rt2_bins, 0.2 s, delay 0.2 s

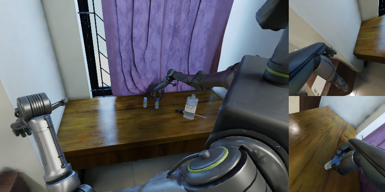R 657 -627 845, 0 0 -100, 73 68 0, 16, tips 20 39 148, 28 74 149, 7 72 149, -12 51 67, -26 50 61. L 729 265 1112, 0 0 -100, -100 0 0, 114, tips 18 13 147, 25 -124 148, 5 -124 149, -15 -125 145, -33 -123 122. Camera 132 445 1638, 44 -71 -54, -84 -54 4

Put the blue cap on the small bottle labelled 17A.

0 128 128 128 127 128 98 253 129 132 126 128 127 127 128 126 127 128 128 128 128 128 128 128 128 128 128 128 128 0 128 128 128 128 128 128 128 128 128 128 128 128 128 128 128
